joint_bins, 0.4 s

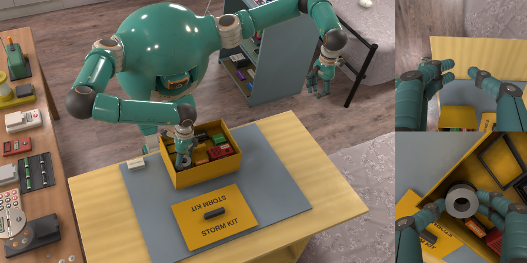R joints 131 58 -95 113 102 -75 -60, 459 -87 815, -1 -2 -100, -77 64 -1, 44, tips 0 -31 145, 12 30 146, -12 31 146. L joints 119 115 -78 110 -72 96 23, 416 455 927, 0 1 -100, 100 0 0, 19, tips 0 19 145, 12 -18 146, -12 -17 147. Torso joints 334. Base. Camera 1184 -361 1893, -59 26 -76, 37 93 3

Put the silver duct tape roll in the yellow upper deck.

124 126 126 127 123 131 129 59 128 128 128 128 128 128 128 128 128 128 127 128 127 128 128 128 40 128 128 128 128 128 128 128 128 128 128 128 128 128
